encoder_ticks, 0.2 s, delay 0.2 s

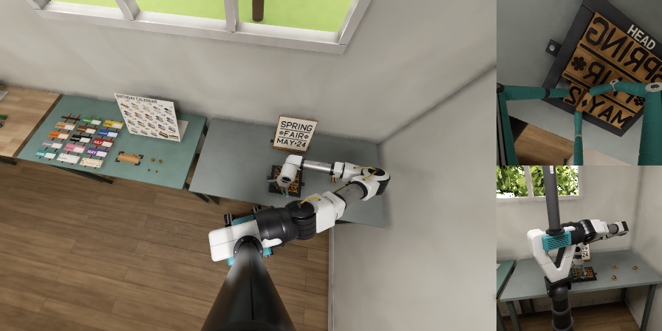R joints 43 80 -78 130 -120 71 -10, 248 -294 12, -1 -2 -100, -41 -91 2, 43, tips 0 -26 171, 25 13 171, -26 13 172. Torso joints 462. Base. Camera 31 -24 1121, 35 -8 -93, -24 -97 0
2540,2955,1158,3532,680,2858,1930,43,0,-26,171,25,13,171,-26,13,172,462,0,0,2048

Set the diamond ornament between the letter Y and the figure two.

2553,2970,1173,3552,705,2876,1925,55,0,-34,177,30,18,177,-30,17,177,462,0,0,2048
